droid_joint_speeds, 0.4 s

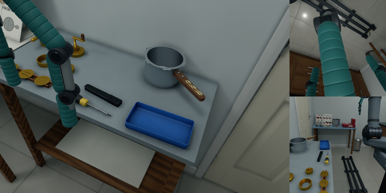R joints 25 67 10 58 -52 129 144, 158 -401 398, -10 -14 -99, 96 -26 -6, 125. Torso joints 719. Base. Camera 71 -584 592, 68 23 -69, 41 -91 10

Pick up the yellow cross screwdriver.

[-0.67, 0.41, -0.39, 1.04, 0.62, -1.24, -0.89, 0.42, 0.000, 0.000, 0.000, 0.000]
